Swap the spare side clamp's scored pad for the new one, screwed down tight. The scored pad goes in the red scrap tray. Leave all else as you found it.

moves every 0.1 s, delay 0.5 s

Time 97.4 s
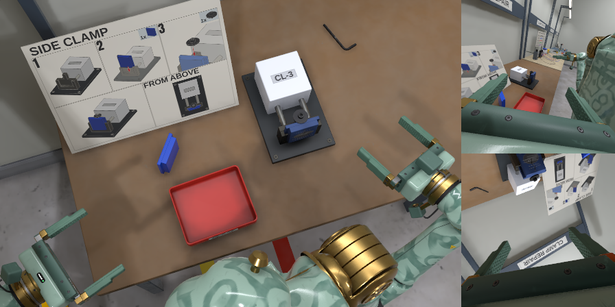C572 R571754344436515575424481438110e567797270 L444742290579508560560503420110e408788206

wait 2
R497499502500499502500
R493498505499498504500
R488496508498496506500
R484494511498495508500
R478492514497494510500
R473490515496492512500
R468487517495490513500e493501523
R464483517494488514500e493500526
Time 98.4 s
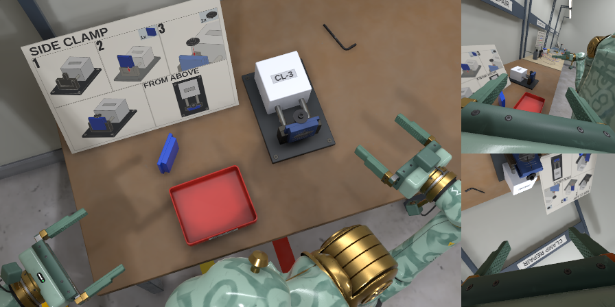C572 R568753346432513573427476436110e566797273 L444742290579508560560503420110e408788206

R459480517493486515500e490499530
R454476516492484515500e487497534
R449472513490483513500e486495536
R445469509489481512500e486492538
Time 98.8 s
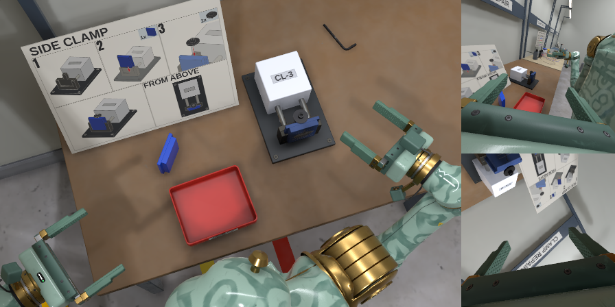C572 R557749353423505563440461430110e563798282 L444742290579508560560503420110e408788206

R443466504488479510500e485489540
R441464499486479508500e484486541
R438462493485478505500e483483541
R438462486485478501500e483479541
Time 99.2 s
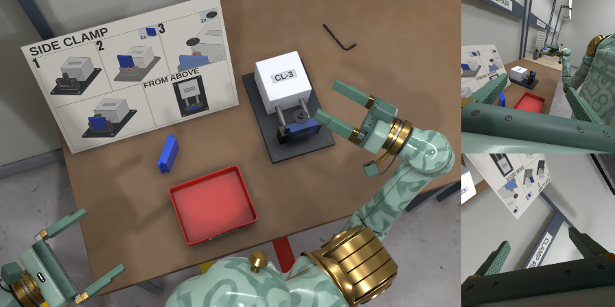C572 R537739359410494544467442426110e558796296 L444742290579508560560503420110e408788206

R438464480484478497500e484475541 L500499499
R439468474483480493500e485472539
R441472469483482489500e485470537
R443477465484484486500e486466535
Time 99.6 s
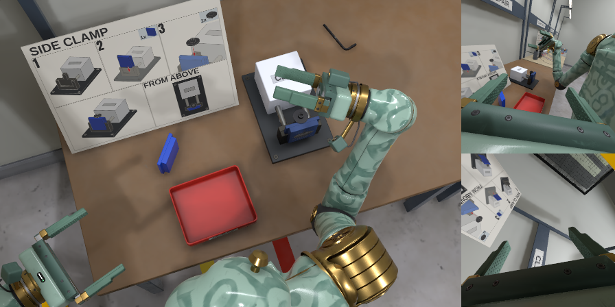C572 R512725359402489516498425434110e551791313 L444742290579508560560503420110e408788206

R447485463484487483500e488464533
R452493463485491480500e490463529
R456500465485495478500e492461527
R461507468486499476500e495460524
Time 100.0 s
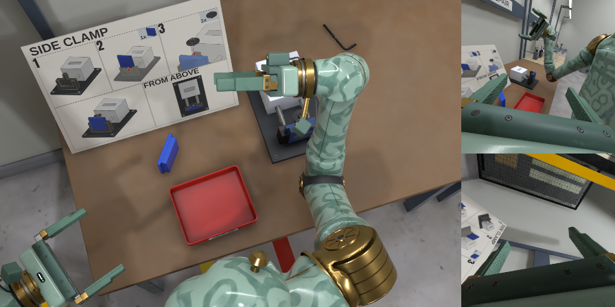C572 R486711349401500487506411455110e544779330 L444742290579508560560503420110e408788206

R466515472487503475500e496460521
R471521478489507475500e498460518
R476526485490511475500e500460516
R481528492491515476500e503461514
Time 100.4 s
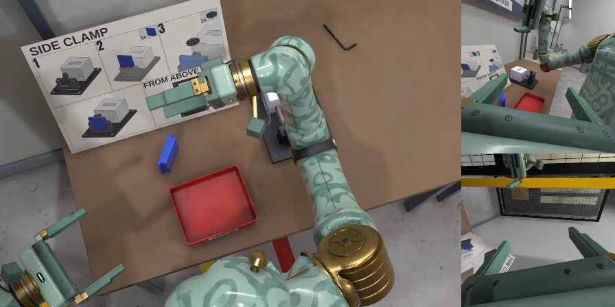C572 R464707334407523470484404476110e540763343 L444742290579508560560503420110e408788206

R486530499492518478500e504463511
R491531506493520480500e505465508
R496531512494521482500e507467506
R500529517495522484500e508468505
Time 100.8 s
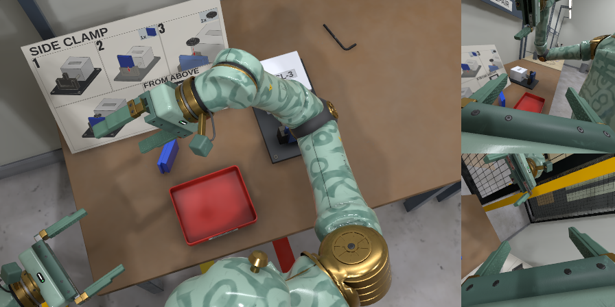C572 R451716324418551472449414495110e538746351 L444742290579508560560503420110e408788206

R503527521496523486500e507470503
R506524523497522488500e508473502
R508521525498522490500e509476501
R510518524498521491500e508478500
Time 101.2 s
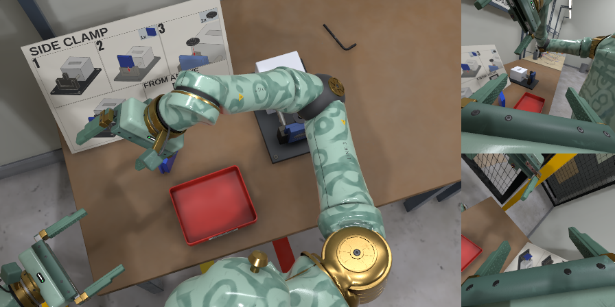C572 R446730326431571487428434522110e540731354 L444742290579508560560503420110e408788206

R511515523499519493500e506480499
R511513521500517495500e507484499
R511511519500515496500e506487499
R510507517500512497500e506489499
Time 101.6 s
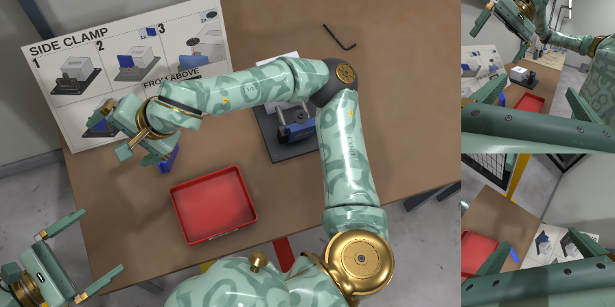C572 R448740336444583504429450549110e544720356 L444742290579508560560503420110e408788206

R508505513500509497500e503491499
R505503509500507498500e502492499
R503502505500504499500
R502500502
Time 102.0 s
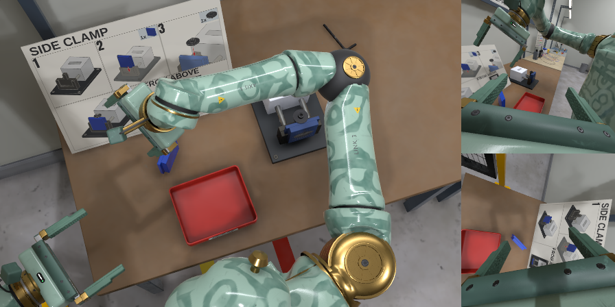C572 R453747345453587516441456567110e547713355 L444742290579508560560503420110e408788206

hold
hold
hold
hold
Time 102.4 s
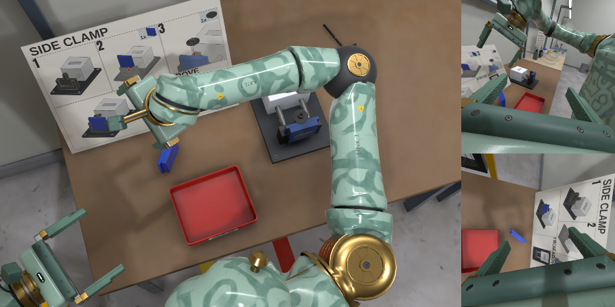C572 R455748350458588520447458573110e548710355 L444742290579508560560503420110e408788206

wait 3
B500499500
B498496501
B496491502
R502499499 B494486503
B492481504
B490475505
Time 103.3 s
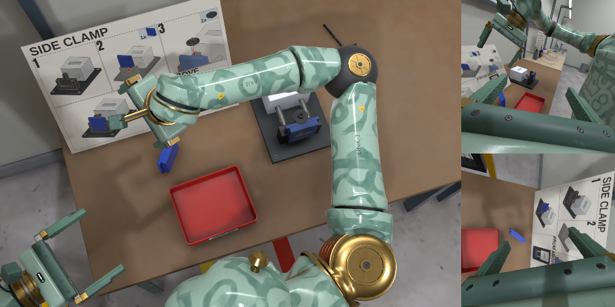C572 R455748350458588520447458573110e548710355 L444742290579508560560503420110e408788206

B489470507
B487466508
B485462508
B483459509
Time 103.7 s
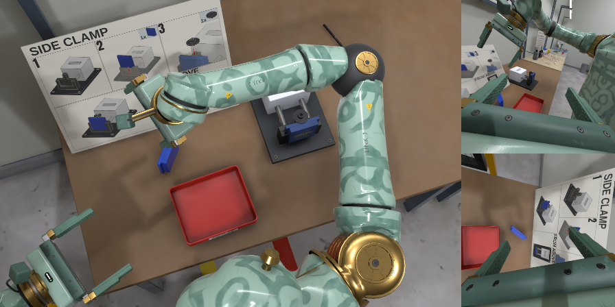C572 R460748350458588520446458573110e553710356 L450742291579508561561503421110e414788206

B482456510
B482453510
B481451510
B480450511
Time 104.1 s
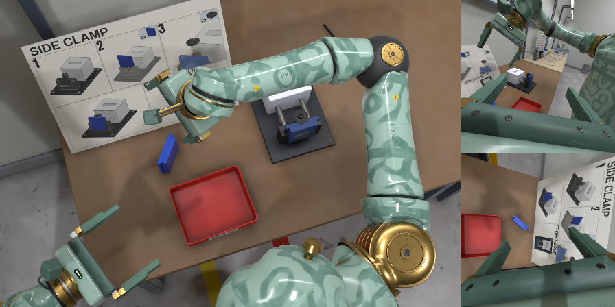C572 R472748353457588519445458572110e565710361 L463742293578508563563503422110e429788207

B480450511
B480450511
B480449511
B481450511
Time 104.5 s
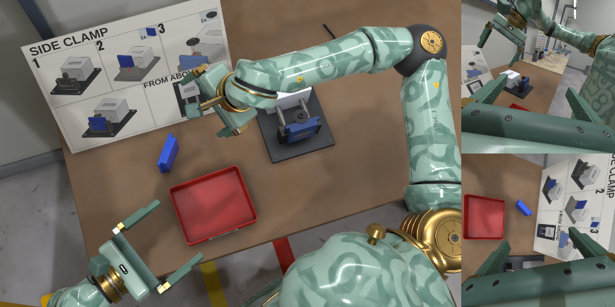C572 R490748356457588518442458570110e582710367 L482742296576508565565503424110e451788210

B482453510
B482455510
B483458509
B485461508
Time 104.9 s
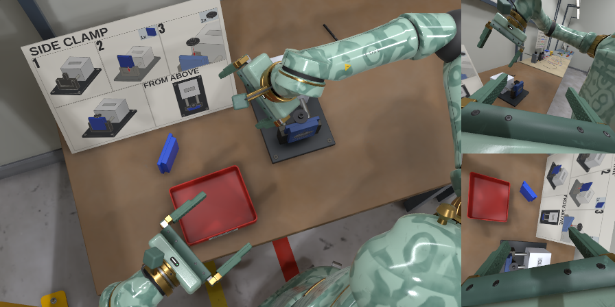C572 R508748360456588516440458568110e600710374 L503742300573508567567503426110e474788213

B486465507
B488469507
B490474506
B491479505
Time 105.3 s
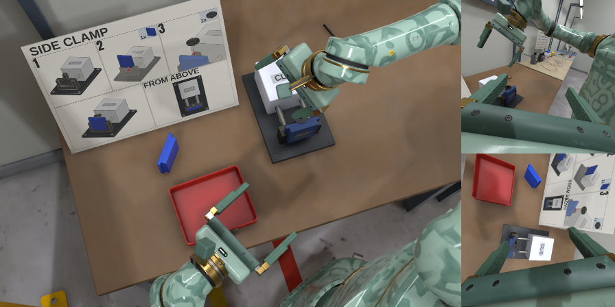C572 R525748365456588515438458566110e616710382 L521742305571508570570503428110e495788216

B493484503
B496489502
B498495501
hold
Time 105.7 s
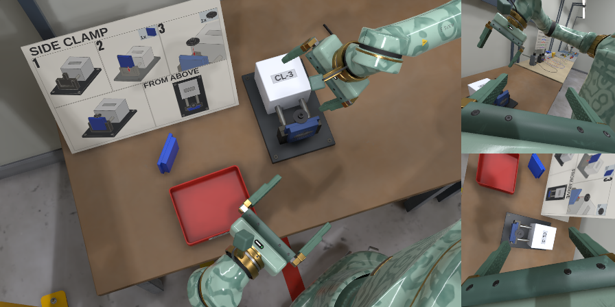C572 R536748368455588514437458565110e627710387 L534742308570508571571503430110e510788219

hold
hold
hold
hold
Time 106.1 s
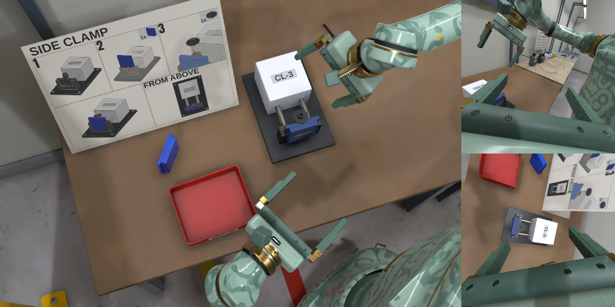C572 R541748370455588514436458565110e631710389 L539742310569508572572503430110e515788220

hold
hold
L501499501500501500500
L503498505500502500500
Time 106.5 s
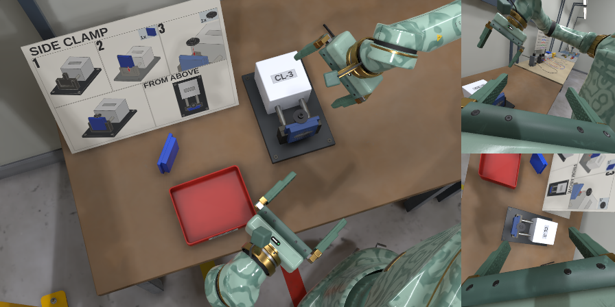C572 R541748370455588514436458565110e631710389 L539742309569508572572503430110e515788220

L506497509500504499500e491496510
L508496513500506499500e486492513
L511495517499507499500e482489518
L513496521497508499500e479486522
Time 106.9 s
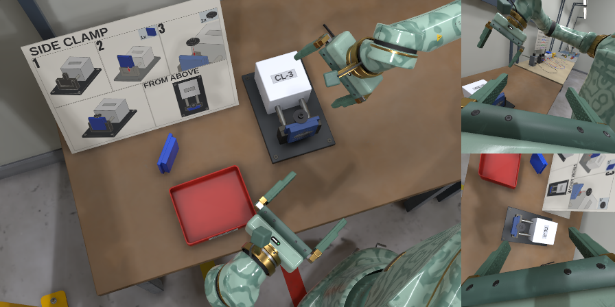C572 R540748370455588514436458565110e631710389 L539742310570508571571503430110e515788221

L515498524496508500500e476483525
L515501526495508501500e474478526
L515505528493508502500e473473527
L514509530491507504500e473467528
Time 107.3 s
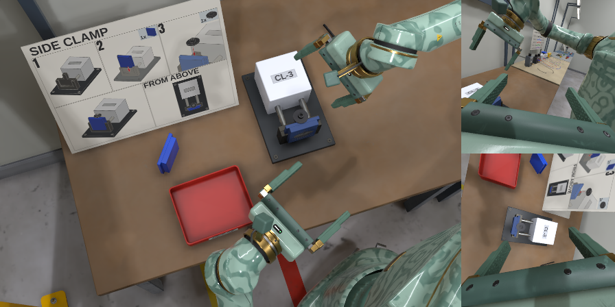C572 R540748370455588514436458565110e631710389 L542740315576507565565502424110e509785227

L510515532489504506500e473463527
L503520532488501508500e474459523
L494525531488499509500e476456520
L484528530488495511500e478453517
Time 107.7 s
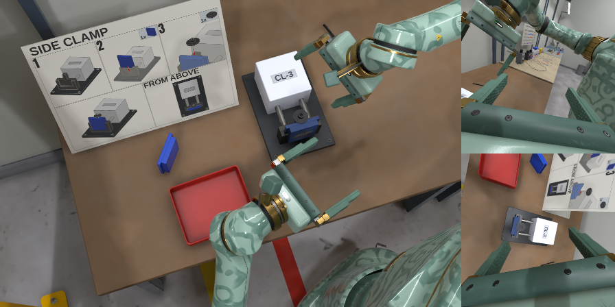C572 R540748370455588514436458565110e631710389 L548741326583512554555496416110e498776238

L473529529488492512500e480451513
L462527527489489513500e484450510
L451524525490486514500e487451506
L442520521492485514500e490454504
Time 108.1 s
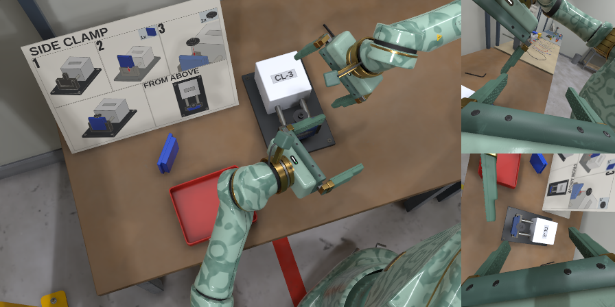C572 R540748370455588514436458565110e631710389 L550749340583529547552487415110e488759249

L437514516493485513500e492457500
L436507512495484512500e494460497
L439502508497485512500e496465495
L445498504498487511500e498470496
